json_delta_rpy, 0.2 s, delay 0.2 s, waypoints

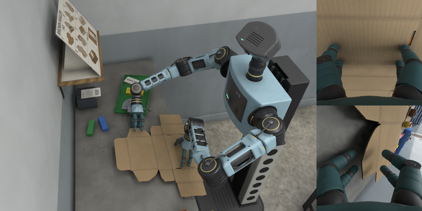R 550 -164 51, 13 82 -56, -18 57 80, 48, tips 19 -32 131, 19 32 131, -19 31 131, -19 -32 131. L 344 15 15, 22 0 -97, 0 100 0, 112, tips 18 67 131, 19 -66 131, -19 -66 131, -19 67 131. Base. Camera 624 830 1249, -13 -69 -72, -98 20 -1

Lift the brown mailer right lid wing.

{"right": {"position": {"x": -10.4, "y": 29.9, "z": 19.6}, "rotation": {"roll": -0.3, "pitch": -8.7, "yaw": 0.1}, "grip": 0.42, "thumb": {"thumb_x": 0.0, "thumb_y": 0.3, "thumb_z": -0.5}, "index": {"index_x": 0.0, "index_y": -1.1, "index_z": -0.2}, "middle": {"middle_x": 0.0, "middle_y": -0.6, "middle_z": -0.3}, "ring": {"ring_x": 0.0, "ring_y": 1.5, "ring_z": -0.6}}, "left": {"position": {"x": 0.7, "y": 1.7, "z": -5.6}, "rotation": {"roll": 0.5, "pitch": 11.0, "yaw": 0.1}, "grip": 0.89, "thumb": {"thumb_x": 1.0, "thumb_y": -5.0, "thumb_z": 2.0}, "index": {"index_x": 0.0, "index_y": 6.4, "index_z": 2.4}, "middle": {"middle_x": 0.0, "middle_y": 4.8, "middle_z": 1.8}, "ring": {"ring_x": 0.0, "ring_y": -4.3, "ring_z": 1.0}}, "base": {"forward": 0.1, "left": 0.1, "turn_left": 0.0}}
